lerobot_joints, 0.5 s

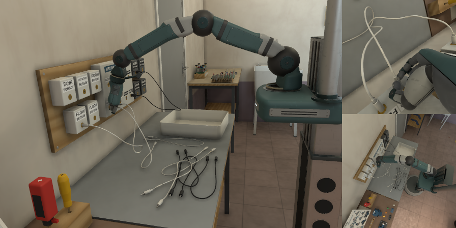R joints -8 56 59 45 -98, 764 67 253, 43 -54 -72, -2 80 -61, 1, tips 18 34 107, 19 56 108, 6 45 63. Torso joints 757. Base. Camera 173 1135 566, 28 -92 -28, -96 -28 -5
{"j1.pos": -8.3, "j2.pos": 56.3, "j3.pos": 59.3, "j4.pos": 44.9, "j5.pos": -98.2, "grip.pos": 2, "thumb_x.pos": 18.4, "thumb_y.pos": 33.9, "thumb_z.pos": 106.7, "index_x.pos": 18.8, "index_y.pos": 55.9, "index_z.pos": 107.8, "middle_x.pos": 6.1, "middle_y.pos": 45.0, "middle_z.pos": 62.5, "t1.pos": 756.9, "forward.pos": 0.0, "left.pos": 0.0, "turn_left.pos": 0.0}

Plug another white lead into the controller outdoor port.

{"j1.pos": -8.2, "j2.pos": 58.6, "j3.pos": 55.2, "j4.pos": 46.9, "j5.pos": -98.3, "grip.pos": 0, "thumb_x.pos": 18.0, "thumb_y.pos": 45.6, "thumb_z.pos": 101.1, "index_x.pos": 20.8, "index_y.pos": 45.4, "index_z.pos": 101.4, "middle_x.pos": 6.1, "middle_y.pos": 45.1, "middle_z.pos": 62.9, "t1.pos": 756.9, "forward.pos": 0.1, "left.pos": 0.0, "turn_left.pos": 0.0}
